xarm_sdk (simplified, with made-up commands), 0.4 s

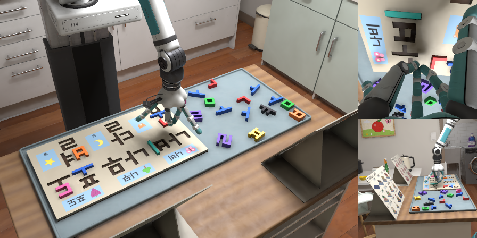R 567 150 876, 0 -1 -100, -73 69 0, 3, tips 0 -7 148, 108 -35 133, 8 10 147, -6 7 149, -109 -36 132. Base. Camera 1432 -268 1698, -68 35 -65, 45 89 1
arm.set_servo_cartesian([566.6, 150.0, 875.7, -179.8, -0.3, -133.4])
arm.set_gripper_position(16)
arm.move_thumb(0.0, -7.0, 147.6)
arm.move_index(108.3, -35.0, 133.4)
arm.move_middle(7.9, 9.9, 147.4)
arm.move_ring(-5.9, 6.8, 148.6)
arm.move_little(-109.4, -35.8, 132.3)
base.move(0.0, 0.0, 0.0)

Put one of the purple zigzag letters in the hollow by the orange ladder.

arm.set_servo_cartesian([599.0, 196.0, 873.6, -180.0, 0.0, -132.0])
arm.set_gripper_position(191)
arm.move_thumb(0.0, -26.4, 146.6)
arm.move_index(112.7, -36.4, 128.8)
arm.move_middle(15.4, 22.2, 146.2)
arm.move_ring(-15.9, 22.1, 146.9)
arm.move_little(-112.7, -36.9, 129.0)
base.move(-0.1, 0.2, 0.0)
